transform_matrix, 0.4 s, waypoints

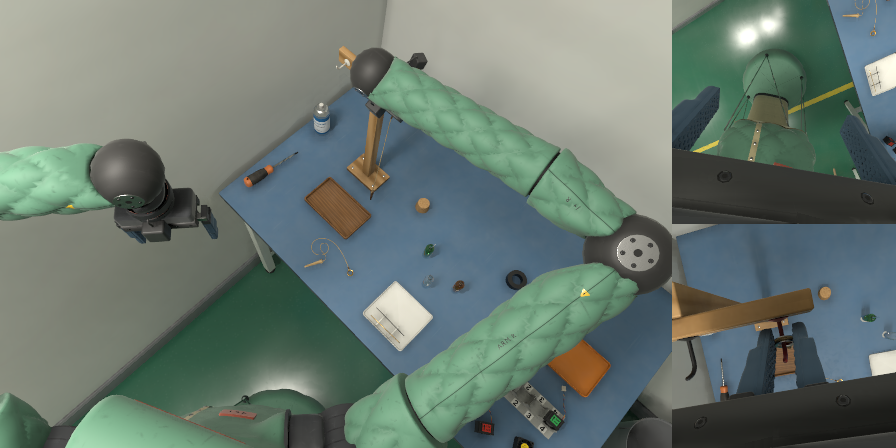R 759 -402 476, 27 -33 -90, -77 -64 0, 17. L 444 21 597, 0 0 -100, 0 -100 0, 110. Camera 136 -217 1338, 38 -4 -92, -7 -100 1
right matrix: 0.579 -0.768 0.273 0.759 -0.695 -0.640 -0.327 -0.402 0.427 0.000 -0.904 0.476; gripper: 0.017
left matrix: 1.000 0.001 -0.002 0.444 0.001 -1.000 0.002 0.021 -0.002 -0.002 -1.000 0.597; gripper: 0.110

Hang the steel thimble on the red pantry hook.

right matrix: 0.580 -0.768 0.271 0.760 -0.695 -0.640 -0.327 -0.402 0.425 0.002 -0.905 0.476; gripper: 0.033
left matrix: 1.000 0.000 0.000 0.445 0.000 -1.000 0.001 0.021 0.000 -0.001 -1.000 0.597
